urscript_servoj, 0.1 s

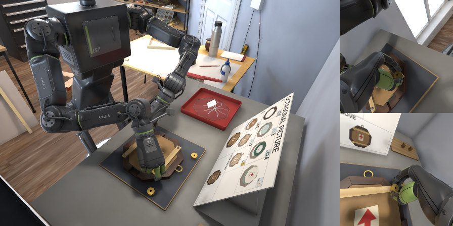R joints 45 21 -42 87 12 -90 58, 597 -181 52, 1 0 -100, 91 -41 0, 16, tips 14 31 124, 23 62 125, 6 62 125, -10 43 56, -22 42 51. L joints 73 18 -88 84 99 -56 -44, 435 -58 52, 0 1 -100, 21 98 1, 15, tips 16 -32 124, 24 -60 125, 6 -63 125, -10 -42 56, -22 -42 51. Torso joints 461. Base. Camera 879 -453 632, -50 59 -64, 74 67 4
servoj([0.7901, 0.3656, -0.7314, 1.5099, 0.2028, -1.5624, 1.0137]) # right
rq_move(213) # right
set_thumb([0.014, 0.031, 0.124]) # right
set_index([0.023, 0.062, 0.125]) # right
set_middle([0.006, 0.062, 0.125]) # right
set_ring([-0.010, 0.043, 0.056]) # right
set_little([-0.022, 0.042, 0.051]) # right
servoj([1.2782, 0.3186, -1.5406, 1.4724, 1.7260, -0.9834, -0.7718]) # left
rq_move(215) # left
set_thumb([0.016, -0.032, 0.124]) # left
set_index([0.024, -0.060, 0.125]) # left
set_middle([0.006, -0.063, 0.125]) # left
set_ring([-0.010, -0.042, 0.056]) # left
set_little([-0.022, -0.042, 0.051]) # left
set_torso([0.461])
set_base([0.000, 0.000, 0.0000])

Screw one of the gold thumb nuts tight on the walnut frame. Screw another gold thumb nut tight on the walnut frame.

servoj([0.8160, 0.2622, -0.7253, 1.4162, 0.0624, -1.7181, 1.2369]) # right
rq_move(253) # right
set_thumb([0.017, 0.046, 0.119]) # right
set_index([0.022, 0.054, 0.122]) # right
set_middle([0.006, 0.055, 0.122]) # right
servoj([1.2394, 0.2156, -1.4537, 1.2762, 1.8379, -1.2268, -1.1778]) # left
rq_move(253) # left
set_thumb([0.014, -0.047, 0.119]) # left
set_index([0.023, -0.054, 0.123]) # left
set_middle([0.006, -0.054, 0.122]) # left
set_ring([-0.011, -0.043, 0.056]) # left
set_base([0.000, 0.000, -0.0004])
